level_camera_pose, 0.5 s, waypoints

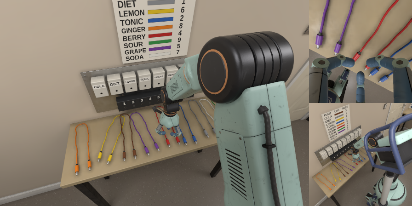R 70 625 429, 1 100 -3, 94 0 35, 29, tips 0 -22 133, 19 11 133, -19 11 133. Base. Camera 1515, 0 69 72, 100 0 0
R518656357501600497594500535029t500500500i500500500m500500500 B500500500

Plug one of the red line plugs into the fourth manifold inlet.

R517674359501600498593500536029
